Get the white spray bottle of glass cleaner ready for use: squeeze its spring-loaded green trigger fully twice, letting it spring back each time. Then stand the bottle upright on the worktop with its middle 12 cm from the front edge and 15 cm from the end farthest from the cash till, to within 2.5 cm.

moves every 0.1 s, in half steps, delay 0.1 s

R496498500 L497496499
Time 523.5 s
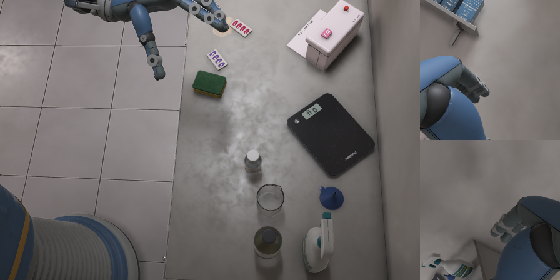C569 R452725195535534587583533454154t526483696i537667699m507668700r478668694e308645119 L467724396556528422418535454154t526517696i537333699m507332700r478331694e390624407

Li499500500m500503500
Li496500500m500531498r500517502
R497496499 L495496498i493500499m501569477r500566490
L495496498i492500499m503584440r502592454
Li494499499m503559434r504576417
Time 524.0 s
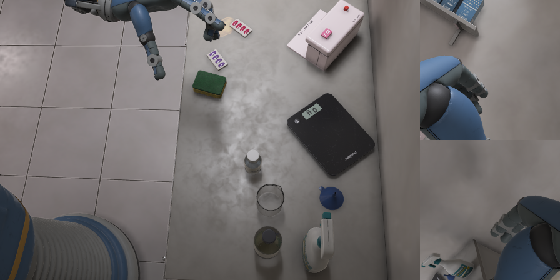C569 R452725195535534587583533454154t526483696i537667699m507668700r478668694e308645119 L467724396556528422418535454130t526517696i531334698m508389685r478382690e390623407

Lm502524455r504533429
Li499500500
Lm501502490r500500490
Lt500499500i500501500m501500493
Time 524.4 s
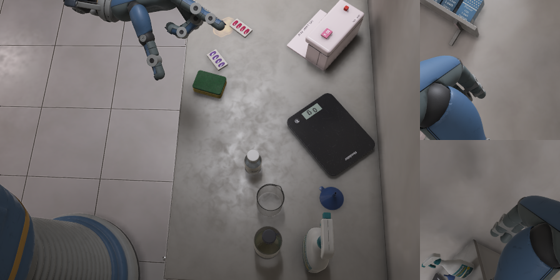C569 R452725195535534587583533454154t526483696i537667699m507668700r478668694e308645119 L467724396556528422418535454110t526518696i527333697m510430625r482435608e390623407

L501496493500498500500t500491502i500509503
L506498484498496501500t500486502i500514502e519500480
L514500465498492505500t500487501i499517501e537496452
L524504443496486511500t500492500i499511499e540484433
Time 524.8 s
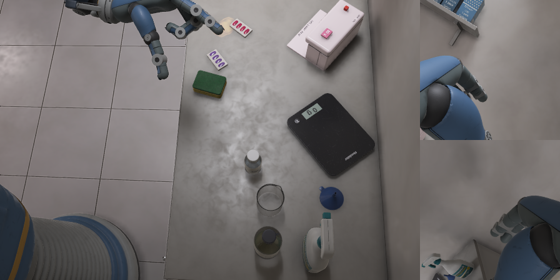C569 R452725195535534587583533454154t526483696i537667699m507668700r478668694e308645119 L468724394557528423419534452091t526506698i527349700m511430620r481436607e392623405

R497498497 L536504415494480516500i500511500e528470423
L543506398491476519500i500506500e515460418
L547504388490474522500t500496498i500506500
L547504383491472524500t500490500i500505500
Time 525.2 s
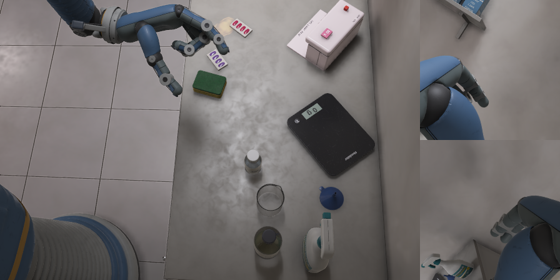C569 R452725194535534587583533454154t526483696i537667699m507668700r478668694e308645119 L476726380564530429423524441080t527500698i526359699m511430620r481436607e395618392

L547504383491472524500t500488500
L546502381491472524500t500497500i500506500m500500499r500500499
L546502381491472524500t500490500i501513500m500500495r500500496e501456369
L546502381492474526500t500498500i500502500m499500500r500500499e499458355
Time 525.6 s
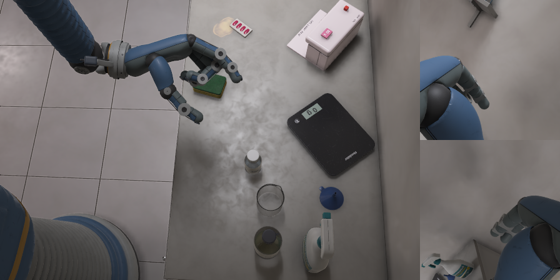C569 R452725195535534587583533454154t526483696i537667699m507668700r478668694e308645119 L485727362571534438432510428065t527490698i527368700m511430618r481436605e395610376

L546502381492474526500t500498500i500494500m500500502r500500501e492460340
L546502380492474526500
L548502381491472524500i500496500
L548500381491472524500
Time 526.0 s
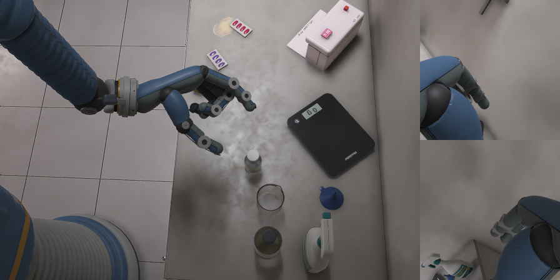C569 R452725194535534587583533454154t526483696i537667699m507668700r478668694e308645119 L493729343574542448444497417066t527488698i527362700m511430620r481436606e393604350

L551500382491474524500
L551502382489474525500e463500334
L552504388491474524500e462514332
L549506396490476522500e462528328
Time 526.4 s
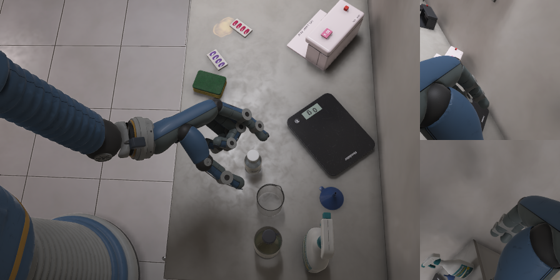C569 R452725194535534587583533454154t526483696i537667699m507668700r478668694e308645119 L501730327576548456457487411066t527488698i527362700m511430620r481436606e388602330

L545506406493480519500e461544324
L534504427493484514500e466548346
L527500448496488511500e474548378
L521502464497490508500e485546406
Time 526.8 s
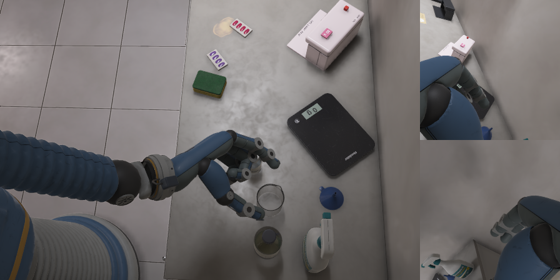C569 R452725194535534587583533454154t526483696i537667699m507668700r478668694e308645119 L509733311575555464471478407066t527488698i527362700m511430620r481436606e379608299

L520500471499492507500e489546419
L520502473499492507500e491550423
L519504469497492508500e492550426
L522504466496492506500e508538456
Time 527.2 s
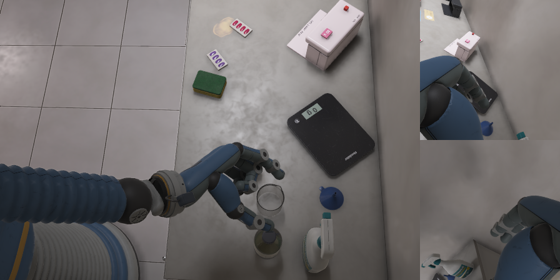C569 R452725194535534587583533454154t526483696i537667699m507668700r478668694e308645119 L512733306575558467477476406066t527488698i527362700m511430620r481436606e376612290

L524508462496490506500e534518502
L527510463496490506500e560500549
L526514466495488509500e574496574
L529514467493488510500e577502575
